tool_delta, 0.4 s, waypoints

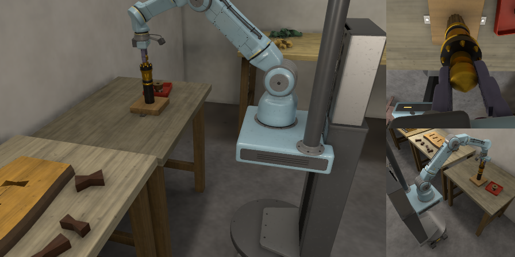R -233 387 1325, 0 100 0, 6 0 100, 28. Base. Camera 1419, -1 49 87, 100 3 0

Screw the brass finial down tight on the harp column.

R510507502500499609472 B500501500
